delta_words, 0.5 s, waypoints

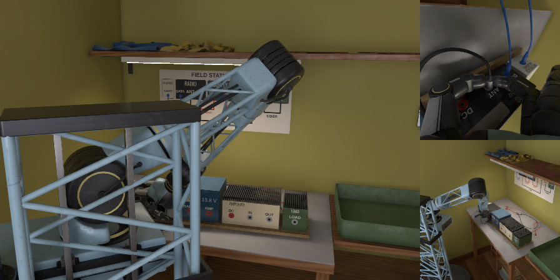R -218 588 1307, -52 72 46, -74 -65 18, 10, tips 0 -18 156, 30 124 158, 0 14 159, -30 122 159. Base. Camera 636, 0 24 97, 100 -1 0

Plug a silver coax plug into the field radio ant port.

R right 2 away 12 tipaway 0 close 10t500521487i500501499m500467476r500505495 B500500500
